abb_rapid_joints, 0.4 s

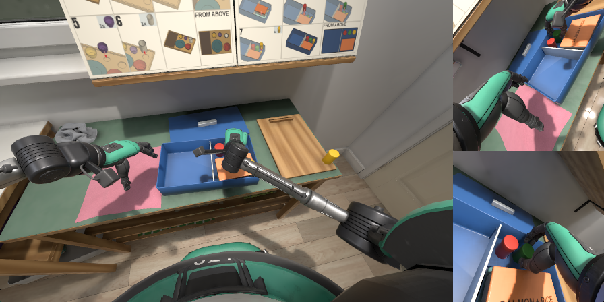R joints 23 26 -51 109 -19 -77 68, 497 -88 62, 29 -6 -96, 94 -20 29, 36, tips 16 20 124, 24 70 125, 6 71 125, -10 43 56, -22 42 50. L joints 28 81 -43 136 52 -49 30, 383 202 144, 0 0 -100, -87 50 0, 96, tips 15 12 123, 21 -106 124, 4 -106 125, -13 -107 122, -28 -104 102. Torso joints 282. Base. Head -8 49. Camera 113 -11 567, 58 -9 -81, -14 -99 1
T_ROB_R: MoveAbsJ [23.0,25.6,-50.7,109.2,-19.1,-77.3,67.8], vmax, fine, tool0;
T_ROB_R: g_MoveTo 35.7;
T_ROB_R: Set_thumb [15.7,19.9,124.4];
T_ROB_R: Set_index [24.0,69.8,125.0];
T_ROB_R: Set_middle [5.9,71.4,125.2];
T_ROB_R: Set_ring [-9.8,43.4,55.7];
T_ROB_R: Set_little [-22.2,42.4,50.3];
T_ROB_L: MoveAbsJ [27.9,81.0,-42.8,136.1,52.3,-49.4,30.0], vmax, fine, tool0;
T_ROB_L: g_MoveTo 96.0;
T_ROB_L: Set_thumb [15.1,12.0,123.1];
T_ROB_L: Set_index [21.1,-105.7,124.2];
T_ROB_L: Set_middle [4.0,-106.2,125.3];
T_ROB_L: Set_ring [-12.5,-106.9,121.6];
T_ROB_L: Set_little [-28.1,-104.4,102.2];
Set_torso [281.6];
Set_base [0.0,0.0,0.0];
Set_head [-8.0,49.0];

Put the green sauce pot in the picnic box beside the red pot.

T_ROB_R: MoveAbsJ [23.0,25.6,-50.7,109.2,-19.0,-77.3,67.7], vmax, fine, tool0;
T_ROB_R: g_MoveTo 41.1;
T_ROB_R: Set_thumb [15.7,17.4,123.3];
T_ROB_R: Set_index [24.0,70.9,125.0];
T_ROB_R: Set_middle [5.8,77.0,125.6];
T_ROB_R: Set_ring [-9.9,43.5,55.6];
T_ROB_R: Set_little [-21.8,42.5,50.2];
Set_base [-0.1,-0.1,0.0];
Set_head [-8.2,48.9];
